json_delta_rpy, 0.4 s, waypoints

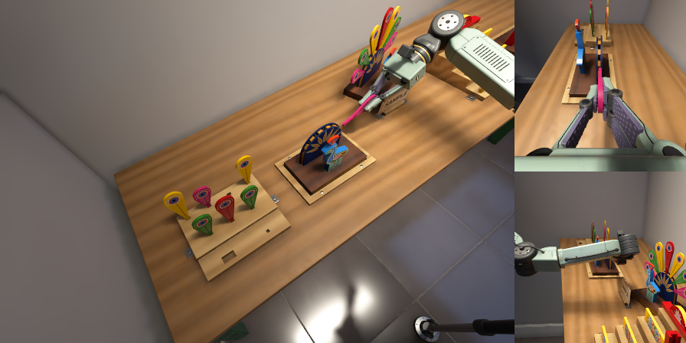R 714 -259 116, 21 84 -49, 97 -24 1, 5. Base. Camera 541 300 602, 44 -35 -83, -72 -68 -9

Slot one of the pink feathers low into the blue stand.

{"arm": {"position": {"x": -2.1, "y": -0.8, "z": -8.0}, "rotation": {"roll": -0.3, "pitch": 0.5, "yaw": -0.1}, "grip": 0.00}}
